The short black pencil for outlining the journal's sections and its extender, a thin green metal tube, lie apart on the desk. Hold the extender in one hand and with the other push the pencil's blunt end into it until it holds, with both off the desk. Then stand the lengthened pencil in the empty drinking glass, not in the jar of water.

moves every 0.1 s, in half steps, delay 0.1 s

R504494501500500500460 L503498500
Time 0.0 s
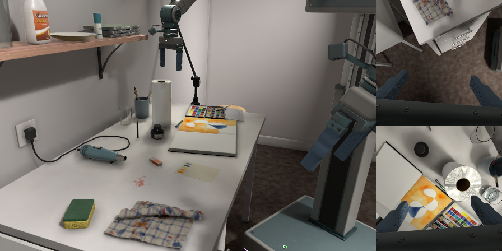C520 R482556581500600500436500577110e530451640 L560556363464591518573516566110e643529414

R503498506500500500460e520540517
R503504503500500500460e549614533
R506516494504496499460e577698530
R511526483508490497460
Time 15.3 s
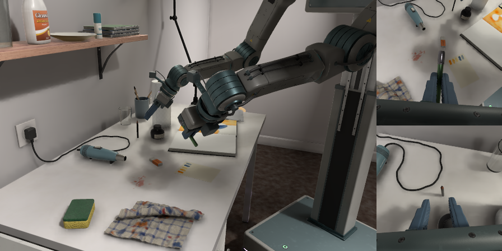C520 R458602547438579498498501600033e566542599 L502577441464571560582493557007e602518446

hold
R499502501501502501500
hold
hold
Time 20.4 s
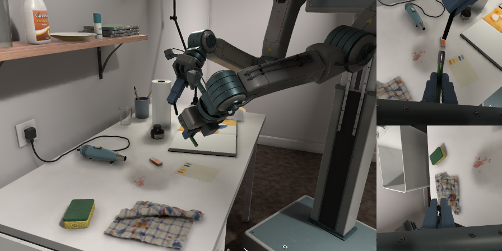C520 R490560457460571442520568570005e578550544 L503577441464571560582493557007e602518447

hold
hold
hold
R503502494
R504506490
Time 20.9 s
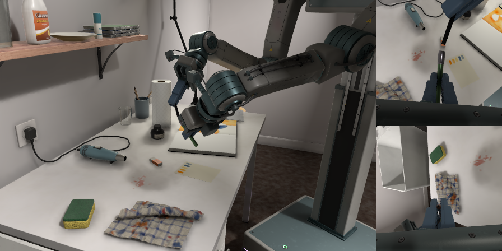C520 R491561456461571442520568570005e579550543 L503577441464571560582493557007e602518447

R505508486
R507508487
R508504491
hold
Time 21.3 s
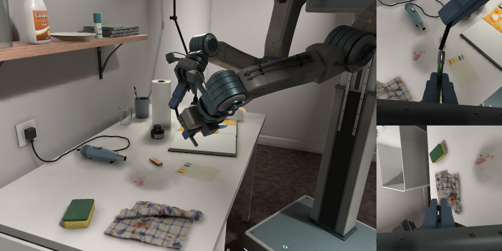C520 R491562454461571442519568570005e580549541 L503577441464571560582493557007e602518447

R508498500
R508496500
R508496500
R507496498499498499500
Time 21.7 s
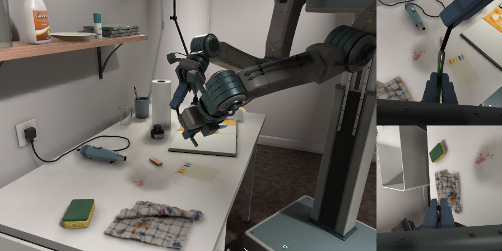C520 R492562454460571442519568570005e581549541 L503577441464571560582493557007e602518447

R503500497494488489500
R497504494492478476500
R491510492491470469500
R490512490491468466500
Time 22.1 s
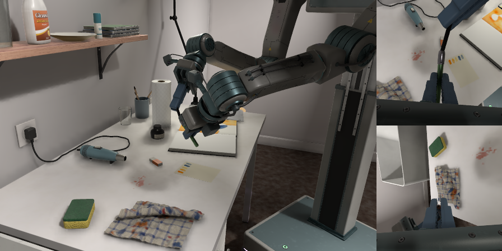C520 R492563453470572438519569570005e578549542 L503577440464571560582493557007e602518446

R493508493492476476500
hold
hold
hold
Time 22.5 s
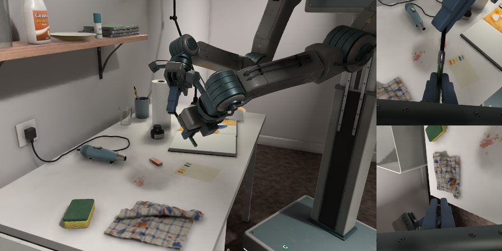C520 R490565452487572432519569570005e567546545 L502577441464571560582493557007e602518447

R503496500
hold
R503500497
R507504493
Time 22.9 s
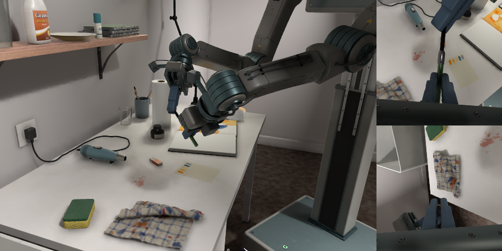C520 R491565452488572432519569570005e566546545 L503577441464571560582493557007e602518447

R512508487 L503494503
R515510484 L501492504
R515510484499498499500 L497488509501500501500
R514508486 L493486513503500503500
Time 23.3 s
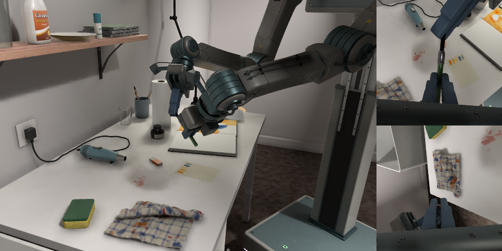C520 R492566450488572432519569570005e568546544 L503577441464572560581493558007e602518447

R515510484500498497500 L489482520
R517512483499498496500 L485478524
R518514481499496496500 L484476529506502506500
hold
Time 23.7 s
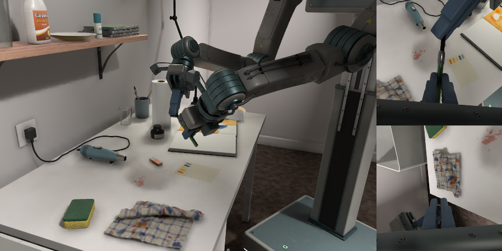C520 R492566450488573432519569570005e568546543 L503577440464572559581493558007e602518447

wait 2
R514508488499500496500 L490484519504500504500
R508504494499502499500 L497490511501502504500
R504500499 L501496504
R501498501 L504498501
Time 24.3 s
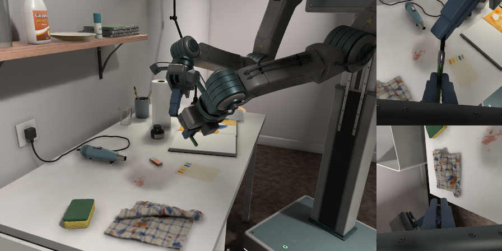C520 R492566450488573432519569570005e568546543 L503577441464572560581493558007e602518447

L504500499501500501500
hold
L504498499
hold
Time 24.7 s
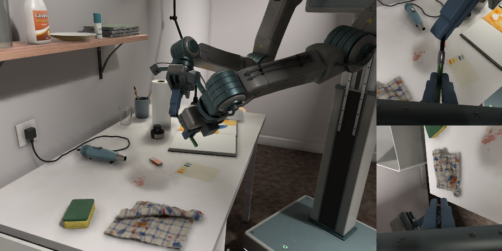C520 R492567450488573432519569570005e568546543 L503577441464571560582493557007e602518447

R500494503
hold
L506498500500500500526
hold
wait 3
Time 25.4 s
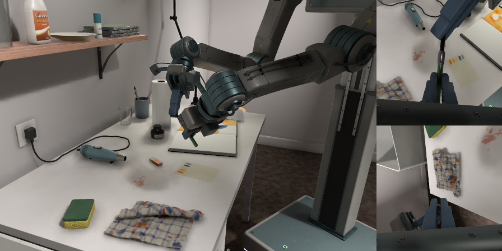C520 R492567450488573432519569570005e567546543 L503577441464572560582493557011e602518447

hold
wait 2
R501498501 L504492499
R500498506 L506488494
R492500517501500501500 L511476486
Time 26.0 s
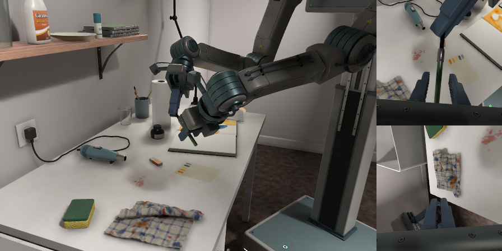C520 R492566450488572432519569570005e567546544 L503577440464571560582493557033e603518447

R484500534506502503500 L517464477
R471500556513502507500 L522452471
R459498580521502509500 L523446467
R448496603531504514500 L523450470
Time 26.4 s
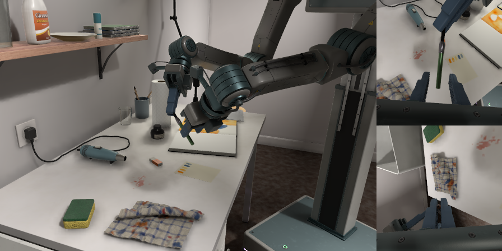C520 R489567455487574434519567572005e566546547 L505573437464571560582493557033e604520446

R441492619538504515500 L518460476
R436490627541506518500 L512472484
R435488631544506518500
R433488633546506519500
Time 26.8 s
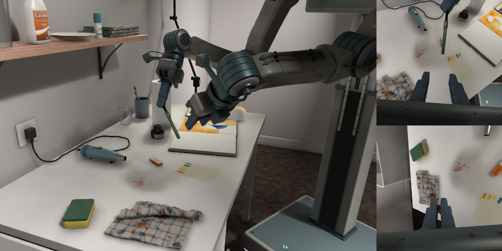C520 R480566473479584449515554583005e559545555 L507566433464571560582493557033e606521445

R435486634546506519500
R435486634544508520500
R435484634544508520500
R435484634544508520500
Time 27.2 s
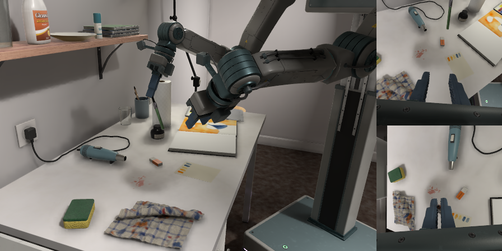C520 R469565494469591472514533593005e553543564 L508566432464571560582493557033e606521445

R435482634544508520500
R433484633544510520500
R435488631544510520500
R436496630544510520500
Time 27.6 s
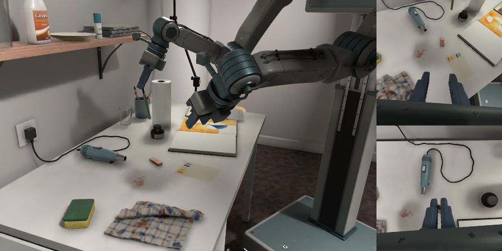C520 R458563516458590496516511598005e548540573 L508566432464571560582493557033e606521445

R439506630544508520500
R439516630543508522500
R437522629543506522500
R439526627540506522500
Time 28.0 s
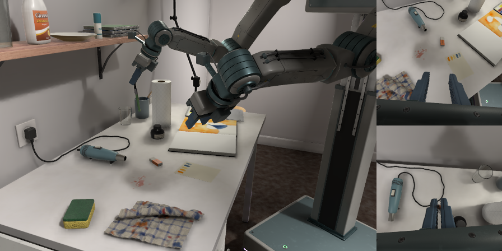C520 R447564537448583520521489597005e546537580 L507566432464571560582493557033e606521445

R439528624540506522500
R440530623540506522500
R443532620540506522500
R448532609537506519500
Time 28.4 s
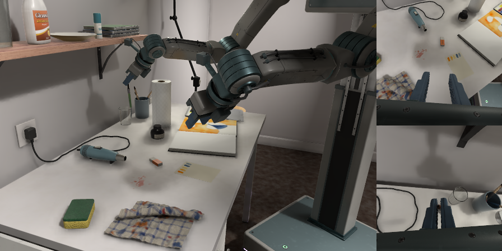C520 R436569558440570540527470592005e545536585 L508566432464571560582493557033e606521445

R458532590530506518500
R470530563521504512500
R484526537
R493518516506500503500
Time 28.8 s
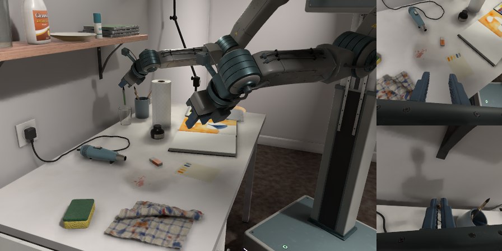C520 R428575574436555553533457584005e544535586 L507566432464571560582493557033e606521445

R500508506
hold
hold
hold
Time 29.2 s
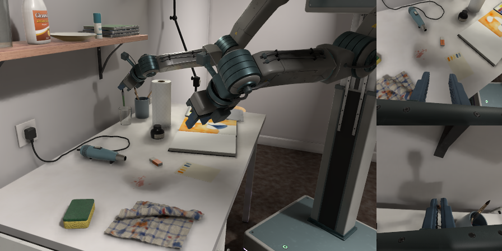C520 R427578576435553555534455583005e544535585 L508566432464571560582493557033e606521445

hold
hold
R504496499
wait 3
R501504504497500497500
R497516511494500494500
R492536520488500486500
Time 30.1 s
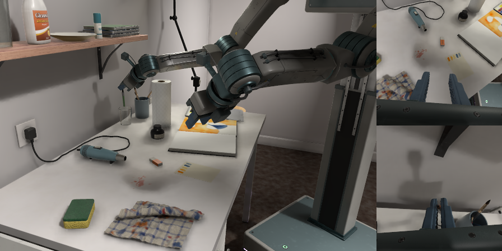C520 R427578576435553555533455583005e544535585 L508566432464571560582493557033e606521445

R486554529483500478500
R484566531478500474500
R484570531477500475500
R489562526483502481500
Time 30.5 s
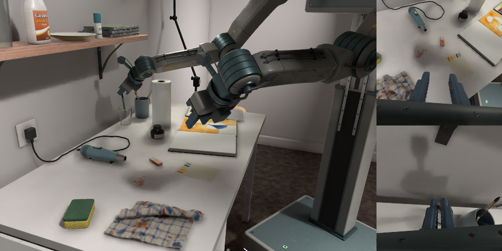C520 R425586580441564550529459586005e540532585 L508566432464571560582493557033e606521445

R495548517488500489500
R500530508494500494500
R501516504
R503506500
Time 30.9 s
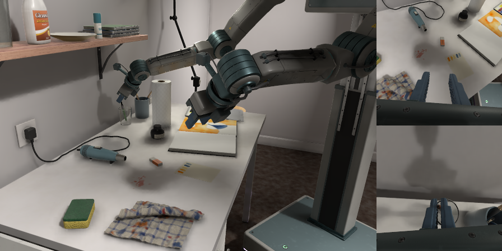C520 R423596584447572545526464589005e536529583 L507566432464571560582493557033e606521445

R503500500
hold
hold
R503496500500500500535
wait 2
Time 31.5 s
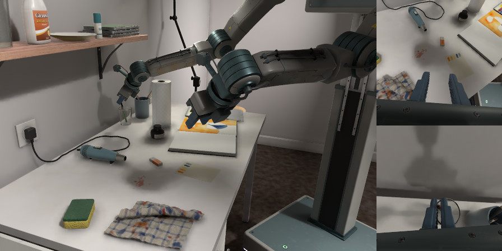C520 R423597584448573544526464590005e535529583 L508566432464571560582493557033e606521445

hold
hold
hold
R506492497
R511486494
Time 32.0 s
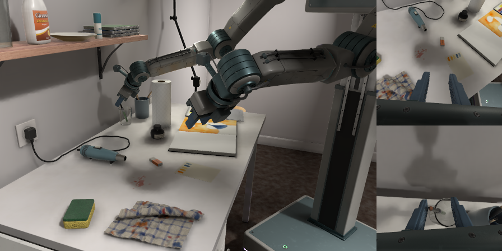C520 R423597584448573544526464590040e535529583 L507566432464571560582493557033e606521445

R520472485
R532454475
R543440467
R549432461
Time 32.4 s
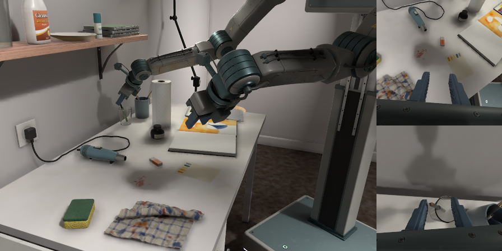C520 R425594582448573544526464590040e538530585 L507566432464571560582493557033e606521445

R545436465
R536450474
R524468484
R514482491
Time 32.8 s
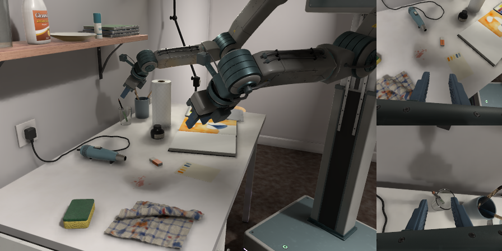C520 R432584576448573544526464590040e543533590 L508565432464571560582493557033e606521444

hold
hold
R503496500
hold
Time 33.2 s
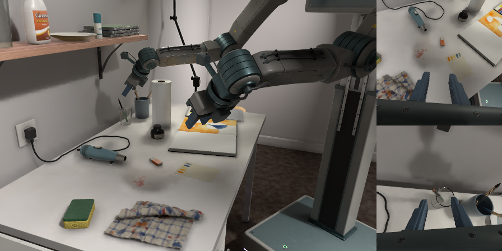C520 R433582575448573544526464590040e543533591 L507566432464571560582493557033e606521444

hold
hold
hold
hold
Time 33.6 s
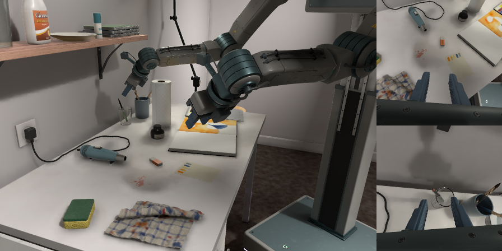C520 R433582575448573544526464590040e543533591 L508566432464571560582493557033e606521445

hold
hold
hold
hold
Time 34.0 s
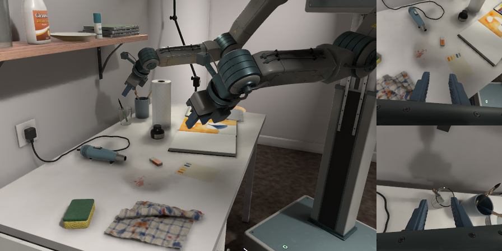C520 R433582575448573544526464590040e543533591 L507566432464571560582493557033e606521445

done
